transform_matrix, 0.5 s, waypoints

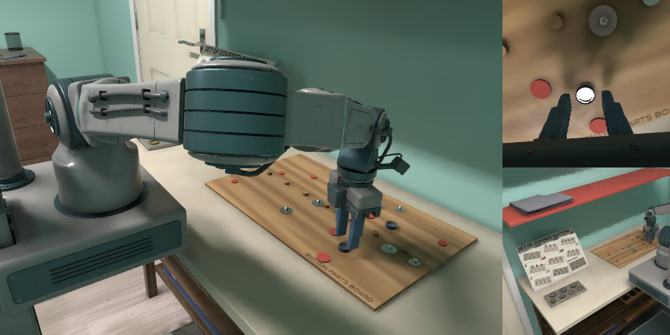R 439 -265 40, 0 0 -100, -28 -96 0, 35. Base. Camera -82 -683 484, 52 74 -43, 83 -56 2
matrix: 0.959 -0.284 0.000 0.439 -0.284 -0.959 0.000 -0.265 0.000 0.000 -1.000 0.040; gripper: 0.035
base: 0.000 0.000 0.000

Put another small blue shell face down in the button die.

matrix: 0.959 -0.283 0.000 0.437 -0.283 -0.959 0.000 -0.265 0.000 0.000 -1.000 0.025
